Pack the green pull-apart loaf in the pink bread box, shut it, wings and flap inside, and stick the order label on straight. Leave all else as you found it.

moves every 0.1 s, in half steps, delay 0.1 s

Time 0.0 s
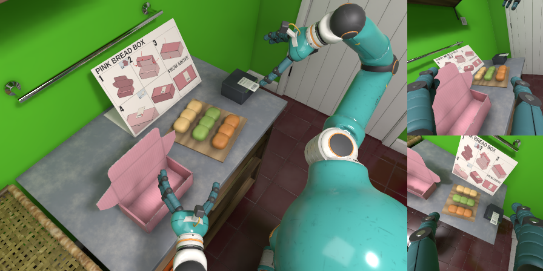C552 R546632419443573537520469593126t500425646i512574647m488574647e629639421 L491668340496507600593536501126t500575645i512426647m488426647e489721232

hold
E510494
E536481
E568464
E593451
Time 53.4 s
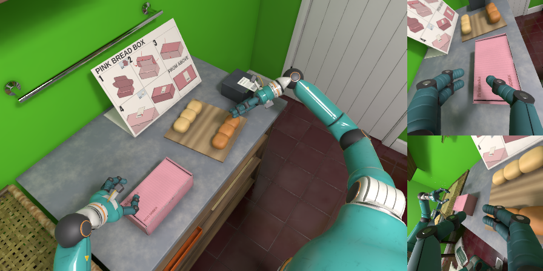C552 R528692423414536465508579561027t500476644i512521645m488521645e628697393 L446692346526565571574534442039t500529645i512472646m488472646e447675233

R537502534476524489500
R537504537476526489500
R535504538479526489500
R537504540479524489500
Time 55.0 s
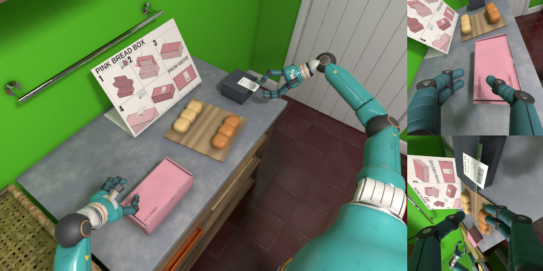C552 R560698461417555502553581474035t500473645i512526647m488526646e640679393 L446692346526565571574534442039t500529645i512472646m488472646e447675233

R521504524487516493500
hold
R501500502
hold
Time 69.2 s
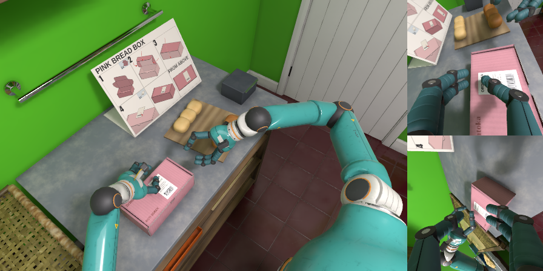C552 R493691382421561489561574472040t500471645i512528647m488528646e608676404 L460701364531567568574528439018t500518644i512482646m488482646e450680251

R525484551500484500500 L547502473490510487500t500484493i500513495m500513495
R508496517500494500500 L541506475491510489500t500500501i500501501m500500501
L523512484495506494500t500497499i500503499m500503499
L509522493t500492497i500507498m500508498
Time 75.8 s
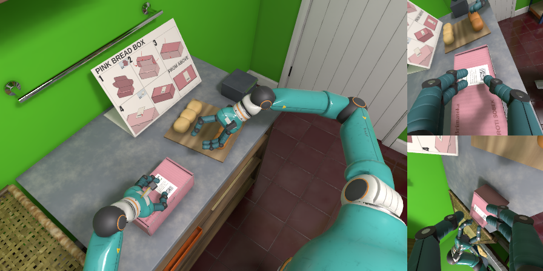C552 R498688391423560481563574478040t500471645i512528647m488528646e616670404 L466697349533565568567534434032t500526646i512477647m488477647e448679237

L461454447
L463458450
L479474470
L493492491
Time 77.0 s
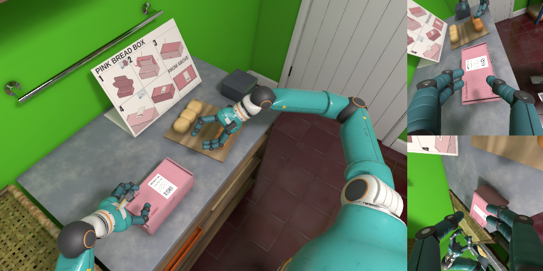C552 R498688391423560481563574478040t500471645i512528647m488528646e616670404 L456685337533565568567534434039t500529646i512472647m488472647e447673227

hold
hold
hold
hold
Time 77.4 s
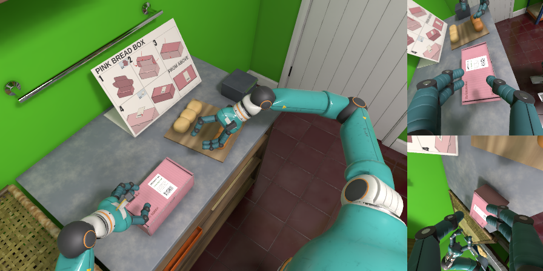C552 R498688391423560481563574478040t500471645i512528647m488528646e616670404 L456685337533565568567534434039t500529646i512472647m488472647e447673227

done
